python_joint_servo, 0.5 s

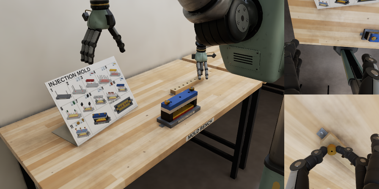R joints 87 44 -124 58 -57 17 -31, 587 -469 55, -2 1 -100, -76 64 2, 16, tips 0 -18 145, 23 84 142, 0 16 147, -23 86 142. L joints -15 136 23 119 -66 38 -127, 439 349 413, 0 0 -100, 0 -100 0, 126, tips 0 76 145, 23 -74 147, 0 -74 147, -23 -74 147. Torso joints 872. Base. Camera -247 810 655, 66 -60 -45, -69 -73 -4
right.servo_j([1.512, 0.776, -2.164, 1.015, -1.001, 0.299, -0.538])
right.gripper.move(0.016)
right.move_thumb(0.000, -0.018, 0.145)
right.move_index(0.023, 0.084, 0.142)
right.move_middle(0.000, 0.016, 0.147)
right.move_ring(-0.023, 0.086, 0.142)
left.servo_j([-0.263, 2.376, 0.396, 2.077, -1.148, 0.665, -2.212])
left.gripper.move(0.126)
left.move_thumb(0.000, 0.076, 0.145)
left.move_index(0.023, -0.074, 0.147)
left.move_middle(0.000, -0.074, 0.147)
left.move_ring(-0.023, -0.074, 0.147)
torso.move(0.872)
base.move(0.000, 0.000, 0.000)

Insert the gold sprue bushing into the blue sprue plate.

right.servo_j([1.559, 0.801, -2.156, 1.063, -1.042, 0.287, -0.535])
right.gripper.move(0.001)
right.move_thumb(0.000, -0.010, 0.142)
right.move_index(0.023, 0.082, 0.144)
right.move_middle(0.000, 0.004, 0.142)
right.move_ring(-0.023, 0.082, 0.143)
